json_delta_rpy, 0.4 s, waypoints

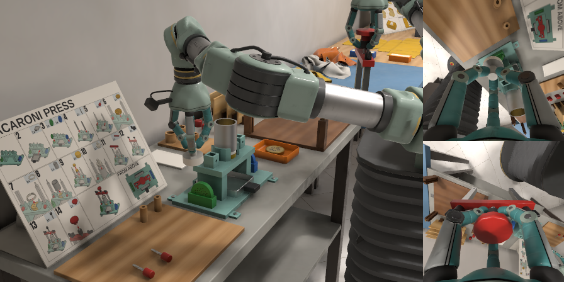R 275 -296 337, 0 0 -100, 24 97 0, 20, tips 0 -19 146, 16 8 145, -16 8 145. L 569 193 179, -1 -7 -100, 99 -12 0, 12, tips 0 13 146, 13 -8 146, -12 -7 146. Base. Camera 102 1189 620, 36 -86 -37, -92 -39 0

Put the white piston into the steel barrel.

{"right": {"position": {"x": -0.2, "y": -0.2, "z": 2.4}, "grip": 0.24, "thumb": {"thumb_x": 2.0, "thumb_y": 37.9, "thumb_z": -28.0}, "index": {"index_x": -38.9, "index_y": -27.1, "index_z": -41.0}, "middle": {"middle_x": 35.9, "middle_y": -25.0, "middle_z": -35.0}}, "left": {"position": {"x": -21.6, "y": -133.5, "z": 72.3}, "rotation": {"roll": -4.4, "pitch": 0.6, "yaw": 0.0}, "grip": 0.00, "thumb": {"thumb_x": 0.0, "thumb_y": -11.4, "thumb_z": -5.6}, "index": {"index_x": -14.4, "index_y": 9.1, "index_z": -8.5}, "middle": {"middle_x": 13.0, "middle_y": 6.0, "middle_z": -7.0}}, "base": {"forward": -0.1, "left": -0.1, "turn_left": 0.0}}
